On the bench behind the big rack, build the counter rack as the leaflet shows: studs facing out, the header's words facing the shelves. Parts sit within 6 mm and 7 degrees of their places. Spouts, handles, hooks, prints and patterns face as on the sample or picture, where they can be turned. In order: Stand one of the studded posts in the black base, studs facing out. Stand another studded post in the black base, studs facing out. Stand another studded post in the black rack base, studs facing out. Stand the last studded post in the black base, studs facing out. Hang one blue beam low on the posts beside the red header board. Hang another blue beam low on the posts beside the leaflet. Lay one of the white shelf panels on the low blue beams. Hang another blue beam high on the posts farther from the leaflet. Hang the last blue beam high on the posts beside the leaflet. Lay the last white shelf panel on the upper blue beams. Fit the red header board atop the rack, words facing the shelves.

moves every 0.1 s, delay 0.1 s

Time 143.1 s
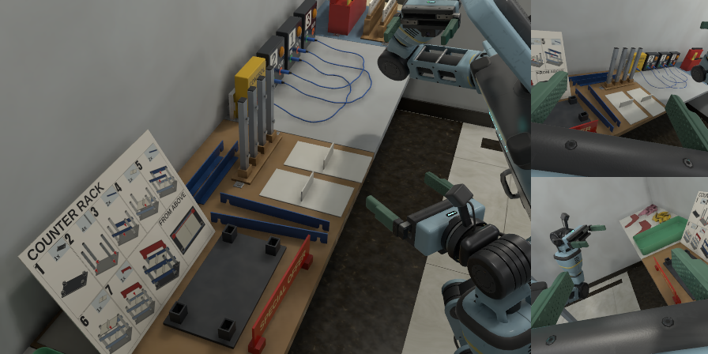C538 R577634530451513414415517550110e594690620 L553653433452509587587499549110e603722384

hold
B501501500
B505505499
B510510498
B515515497
B520520496
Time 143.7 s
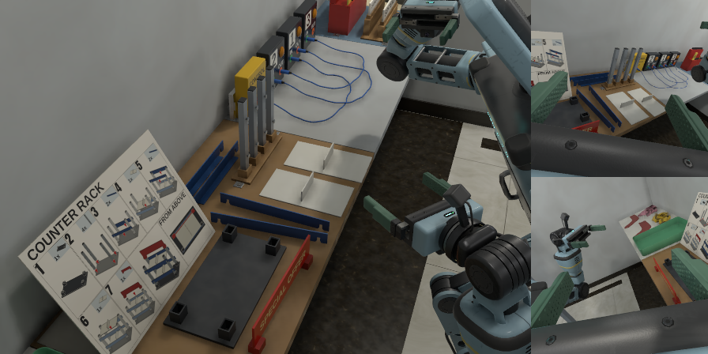C538 R576634529451513414415517551110e592690618 L551653432452509587588499548110e600722382

B524524496
B527527495
B531530494
B533532494
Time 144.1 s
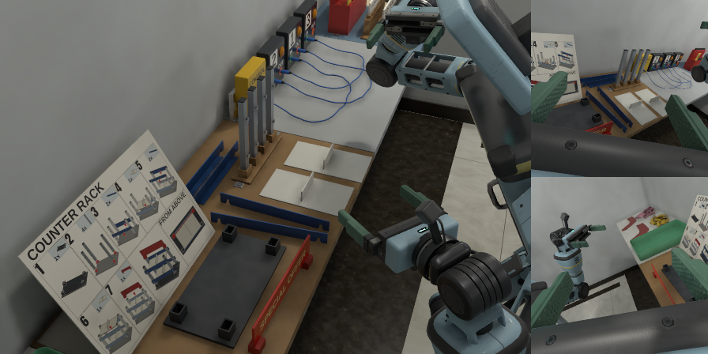C538 R565634520450513414416517552110e583690610 L539653424453509588588499547110e588722373

B535534494
B536535493
B537536493
B537536493
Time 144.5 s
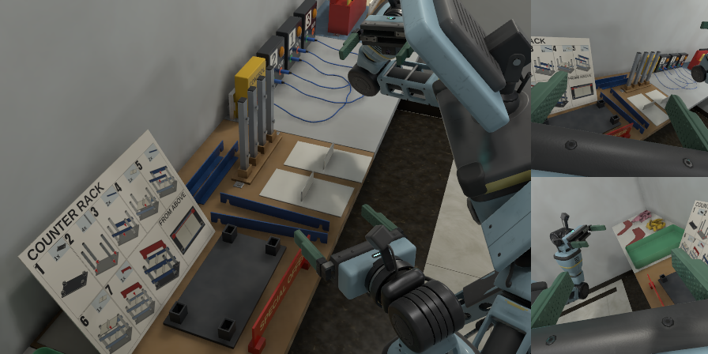C538 R549634508448513415417517553110e569690598 L522653412455509589589499545110e569722361

B535535493
B534534493
B532531494
B529528495
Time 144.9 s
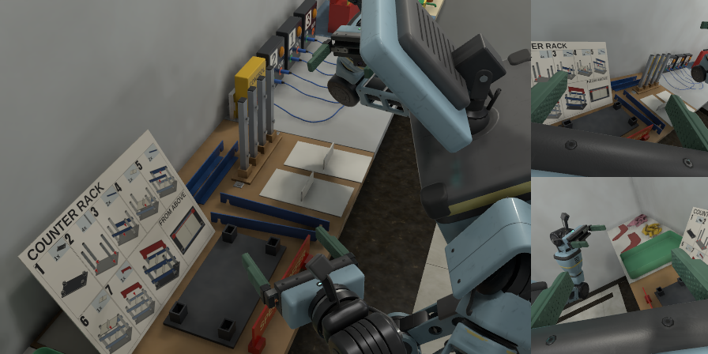C538 R533634496446513417418517555110e555690585 L503653401457509590590499543110e549722348

B525525496
B521521496
B517517496
B512512498
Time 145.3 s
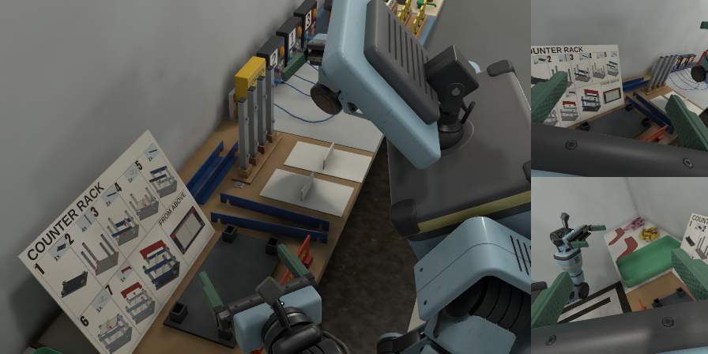C538 R520634487445513417419517556110e544690576 L489653392458509590591499542110e535722339

B507507499
hold
hold
hold
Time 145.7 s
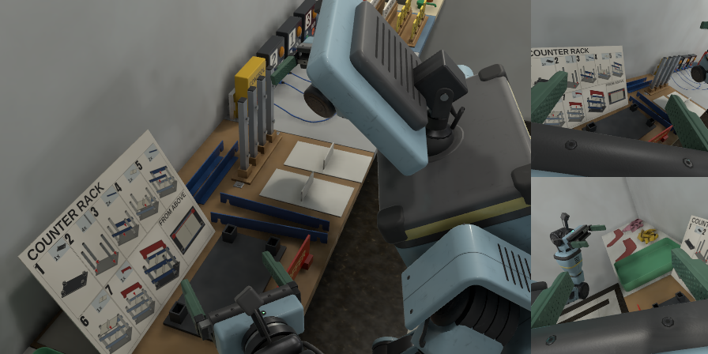C538 R516634484445513418419517557110e540690573 L485653390459509591591499542110e530722337

hold
hold
hold
R501497500e502496502 L500501500
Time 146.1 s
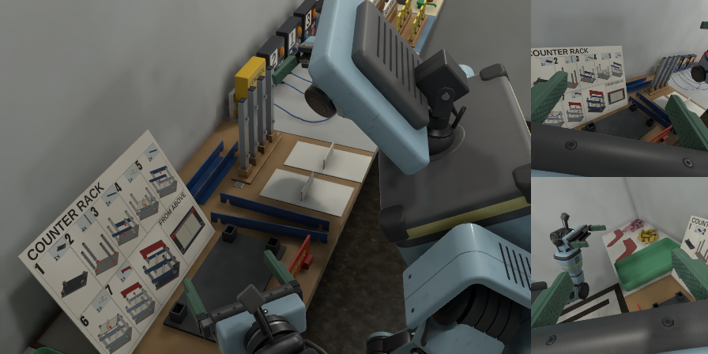C538 R517634484445513418419517557110e540690573 L485653390459509591591499542110e531722337

R501493500e505491504 Le504500504
R501489500e507487505 L500501500e507499506
R501487500500500501500e508485504 Le510498507
R501484500e509482504 Le512497508
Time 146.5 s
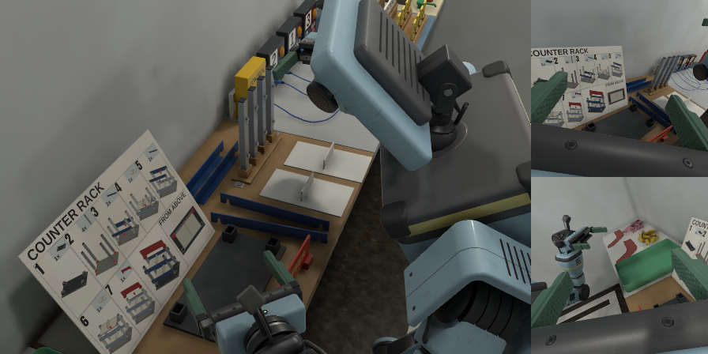C538 R517631484445513418419517557110e542686574 L485653390459509591591499542110e532722338

R500482500e509480503 Le514496510
R500481500e509479502 Le515494511
R500480500e510479502 Le516493512
R500481500e511480502 Le517492512
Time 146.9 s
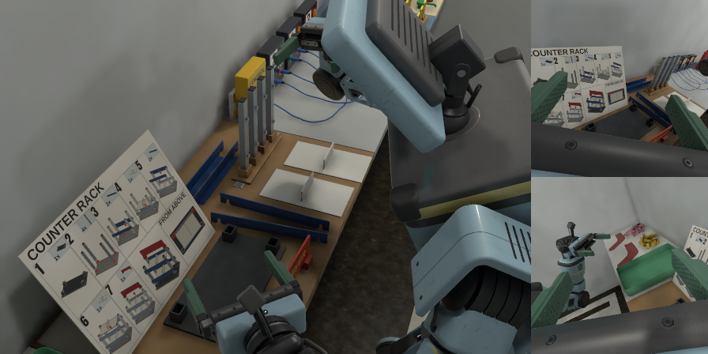C538 R517623484445513418419516557110e546677576 L485653390459509591591499542110e538720342

R500482500e511481501 Le516492511
R499485500e510484501 L500500500e514492510
R499488500e509487501 Le511492508
R499492501e508490501 L500499501e508494505
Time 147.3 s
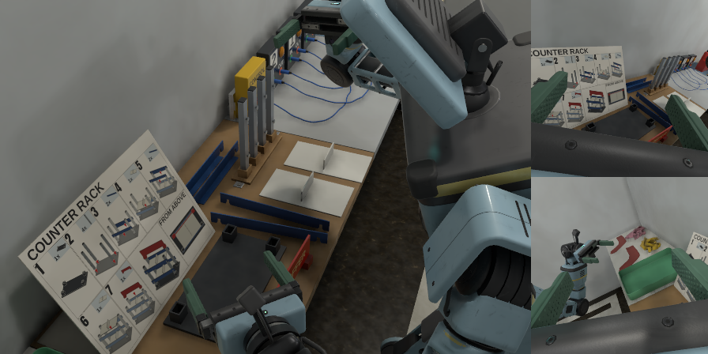C538 R517615484445513418419516556110e550669576 L485653390458509591591499542110e545716347

R498496501e506494501 L501499501e505496503
R498499500500500499500e503497501 L500499500
hold
R500500500
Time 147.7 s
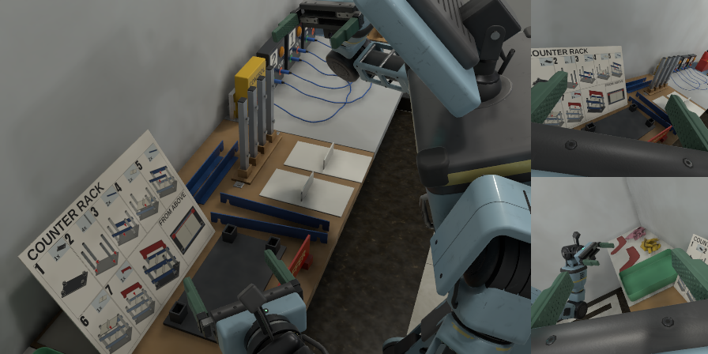C538 R517613484445513417419516556110e553666577 L485653390459509591591499542110e547714349

hold
hold
R499502504500502499497 L498501501500501500500
R498506510501504497489 L495504502499503499500
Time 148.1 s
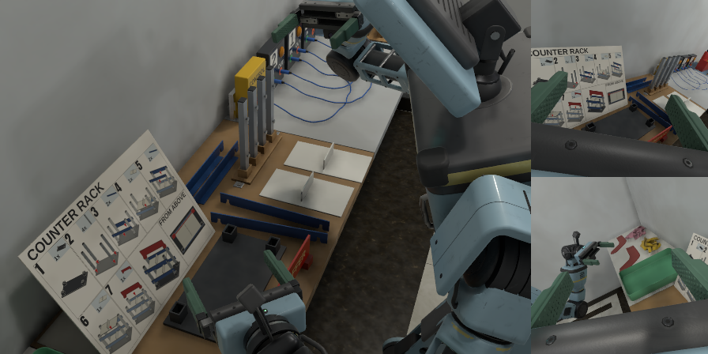C538 R517613485445513418419517557110e553666577 L485653390459509591591499542110e547714349

R496512517501506495500 L491508503497505499500
R494517524502509493489 L487512504496506499500
R492522532503512491500 L484516506496507498500
R491524536503513490489 L481518507495508498500
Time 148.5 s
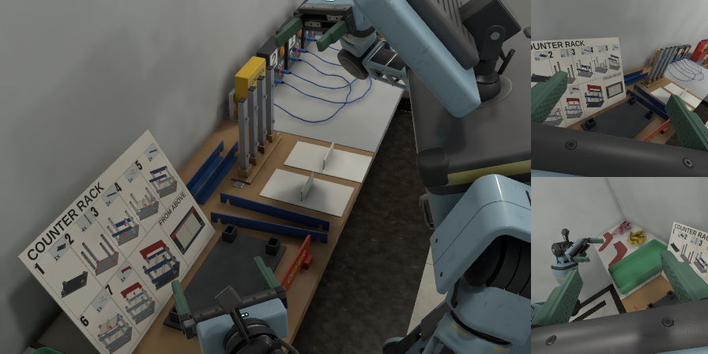C538 R514619493437521425428522566088e561667581 L480658392466514593594498534110e545713348

R491526538503513489500 L480518507494509498500
R491527539504514489489 L480519506494510498500
R492528539504514489500 L480519506494510499500
R492527539504514489490e527499506 L480519506494509499500
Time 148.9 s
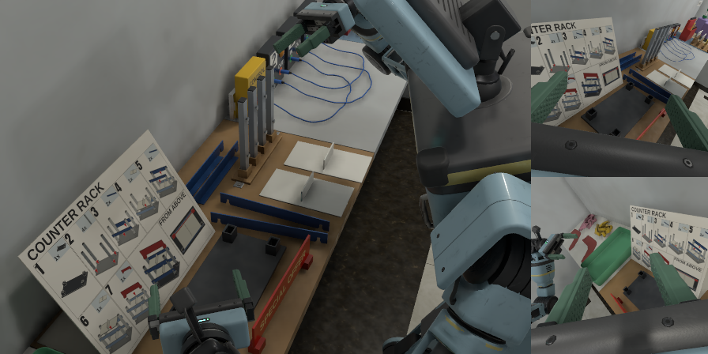C538 R511631510428535440448529580066e577667587 L471666395481523595598498520110e538708348

R492527539504513488500 L480519506493509500500
R492527539504513488491 L480519506493509500500e483483495
R492528540505513488500 L479519506494509500500e483481496
R493528539505513488496 L480518505494509501500e482481499
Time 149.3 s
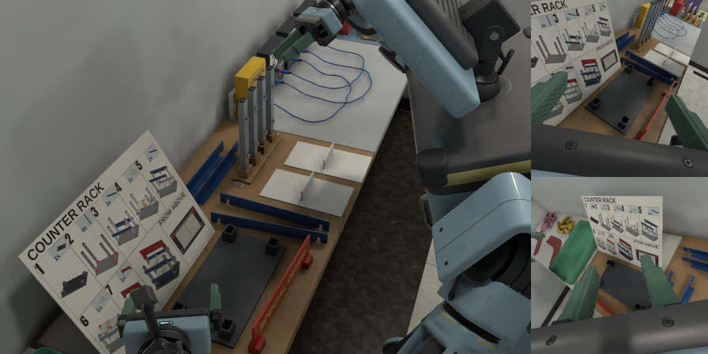C538 R507643527425551458470531590047e588668589 L462675397494532594600499506110e530702347

R494528540505513487500 L482516505494508502500e483482501
R494528540505512487500 L485514504495506501500e486484501
R494527540506512487500 L489510503497505501500e489488502
R494528540506512487500 L493507502498503501500
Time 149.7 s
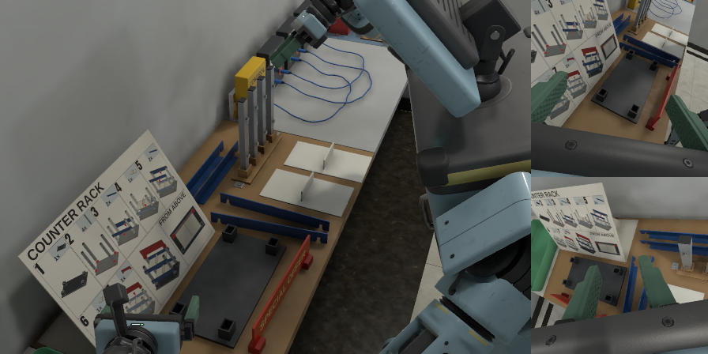C538 R504655545430568476493528596043e593666590 L455682399505539592600500495110e523694348

R495528541505512487500
R495527540505511487500
R495527540506511487500e501483503
R495527541506511486500e492492501
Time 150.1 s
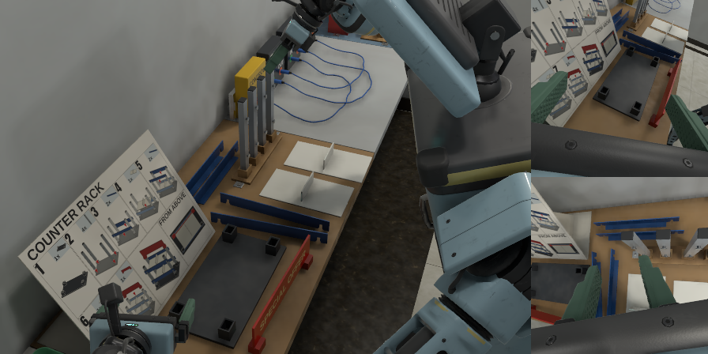C538 R502667563443582493515519597043e596660592 L454683400506541591600501493110e521692348

R495528540505510486500e484505498
R495527538505509486500 L499500500
R497524534505508487500
R497520529504507489500
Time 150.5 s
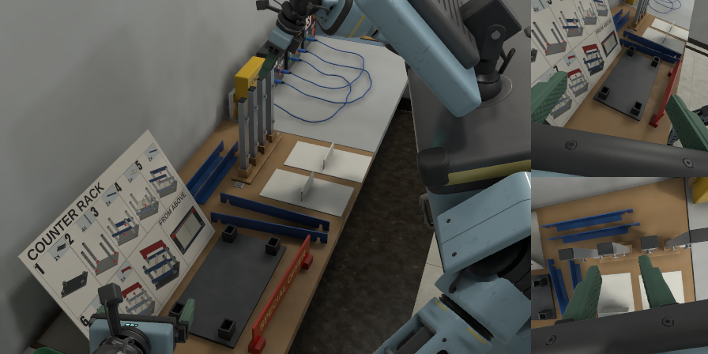C538 R500679580461592506532507594043e591661591 L454683400506541591600501493110e521692348

R498514521503505492500
R499509512502503495500
R499504506
hold
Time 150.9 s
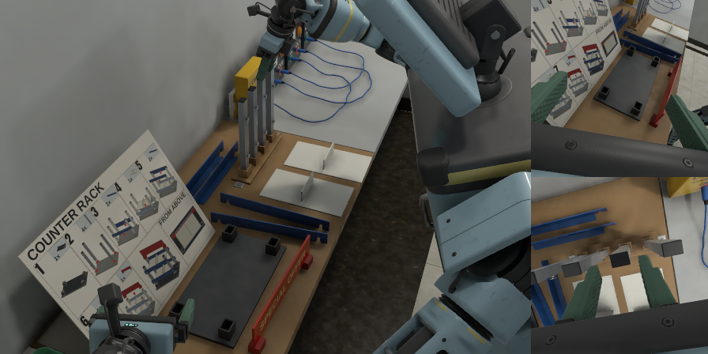C538 R500685588472595512539500592043e585664590 L454683400506541591600501493110e521692349

hold
hold
R500504500
R499508501
R497515502
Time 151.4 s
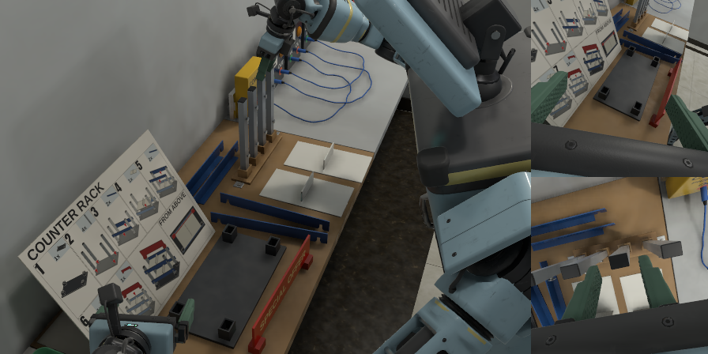C538 R499685589472595512539500592043e585664590 L454683400506541591600501493110e521692349

R495520503
R494522503
R494521502
R495516502
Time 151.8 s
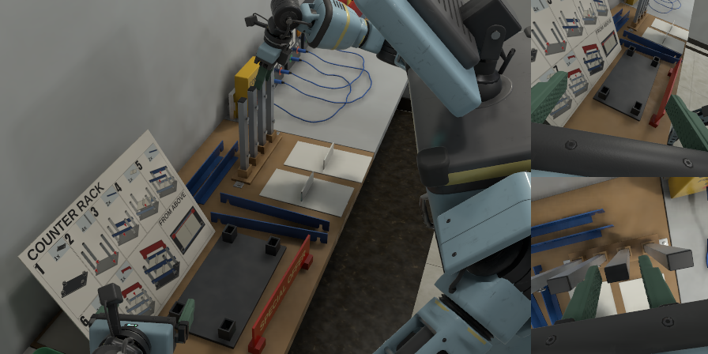C538 R498693590472595512539500592043e585666589 L454683400506541591600501493110e521692349

R496511501
hold
hold
R500500500501500500460
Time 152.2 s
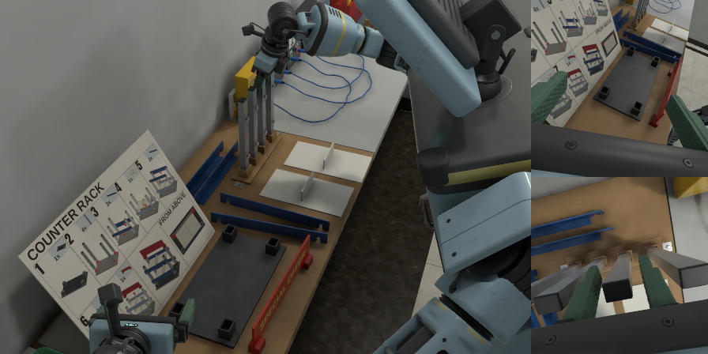C538 R496698590472595512539500592043e585668589 L454683400506541591600501493110e521692349

R500500500501500500460
R500500500500500500460
hold
hold
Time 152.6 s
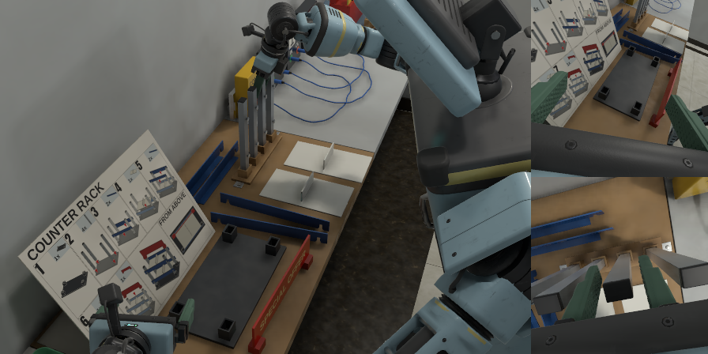C538 R496698590472595512539499592043e585668589 L454683400506541591600501493110e521692349

hold
R500500500500500500461
hold
hold
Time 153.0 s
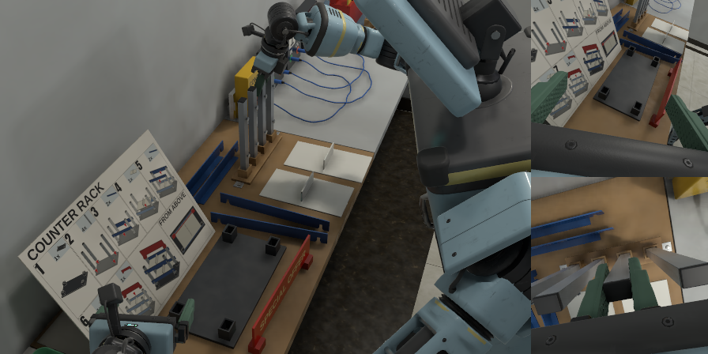C538 R496698590472595512539499592022e585668589 L454683400506541591600501493110e521692349

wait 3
R500497500
R500492500
R500486500
R501481499
R505477495
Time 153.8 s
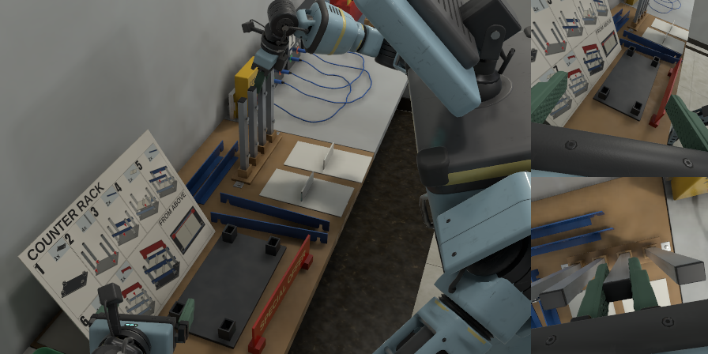C538 R496695590472595512539499592022e584668589 L454683400506541591600501493110e521692349

R510476489
R517480481
R523486473
R527492466
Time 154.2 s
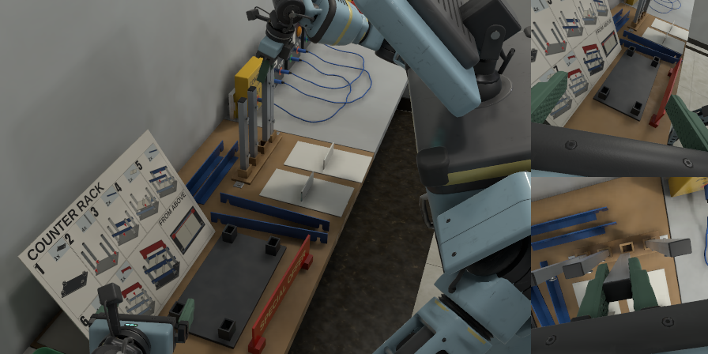C538 R500686585472595513539499592022e585664590 L454683400506541591600501493110e521692349

R529496460
R528499456
R526500454
R521501453499500500500
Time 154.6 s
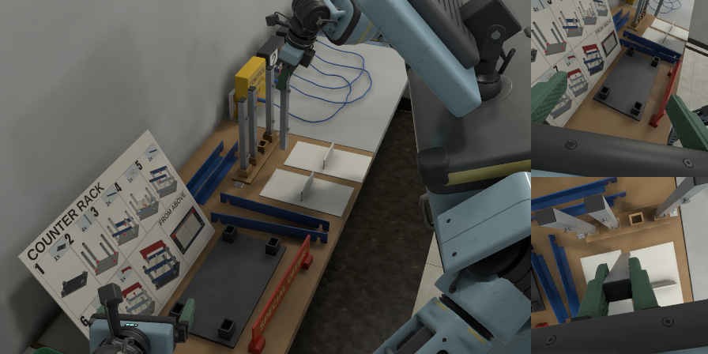C538 R512684569472595513539499592022e593659592 L454683400506541591600501493110e521692349

R517500451e481511497
R512500449e469511494
R508500448e459509491
R502499447e449506486
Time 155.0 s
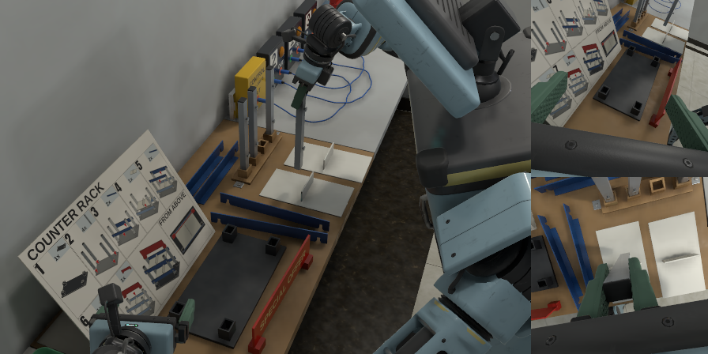C538 R520684548472595513539499592022e586662590 L454683400506541591600501493110e521692348

R497500447e443503482
R492499448e442495477
R488500449e444489474
R484499450e447482471
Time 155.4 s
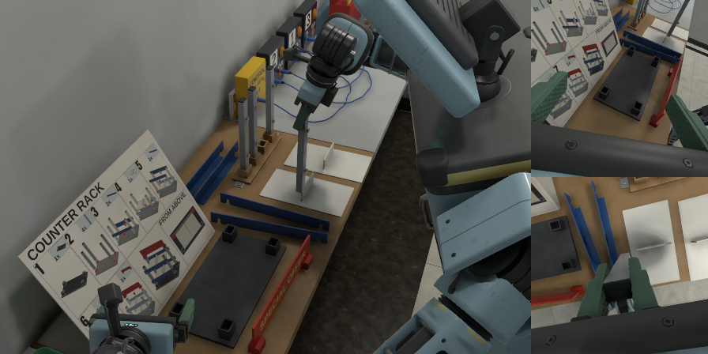C538 R519684525472595513539499592022e562663583 L454683400506541591600501493110e521692348

R481500452e453478469
R478500454e459473468
R476501457e466471469
R478504465e475474474
